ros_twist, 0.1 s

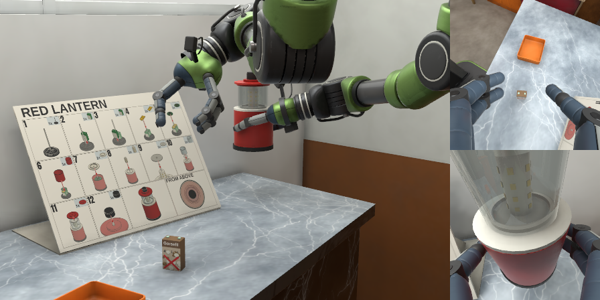R 696 -315 839, 92 -9 -39, -10 -99 -1, 88, tips 0 -52 146, 12 53 146, -12 52 146. L 497 88 919, -32 64 -70, 89 45 0, 56, tips 0 37 146, 12 -35 147, -12 -36 146. Base. Camera -336 787 1095, 70 -68 -21, -69 -72 0

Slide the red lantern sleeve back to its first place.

right_twist: {linear: {x: 0.137, y: -0.131, z: 0.061}, angular: {x: 0.02, y: 0.02, z: -0.28}}
right_gripper: {position: 0.073}
right_thumb: {thumb_x: 0.000, thumb_y: 0.000, thumb_z: 0.000}
right_index: {index_x: 0.000, index_y: 0.000, index_z: 0.000}
right_middle: {middle_x: 0.000, middle_y: 0.000, middle_z: 0.000}
left_twist: {linear: {x: 0.000, y: 0.000, z: 0.000}, angular: {x: 0.00, y: 0.00, z: 0.00}}
left_gripper: {position: 0.056}
left_thumb: {thumb_x: 0.000, thumb_y: 0.000, thumb_z: 0.000}
left_index: {index_x: 0.000, index_y: 0.000, index_z: 0.000}
left_middle: {middle_x: 0.000, middle_y: 0.000, middle_z: 0.000}
cmd_vel: {linear: {x: 0.000, y: 0.000}, angular: {z: 0.00}}
